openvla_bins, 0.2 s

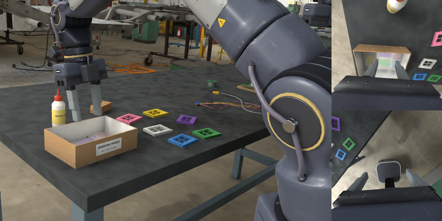R 359 -117 778, -7 95 29, 100 5 8, 110. L -182 6 787, 10 97 23, 67 -24 71, 48. Camera 328, 8 -95 -29

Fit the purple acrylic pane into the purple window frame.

128 128 128 128 128 128 255 126 140 131 129 128 129 111
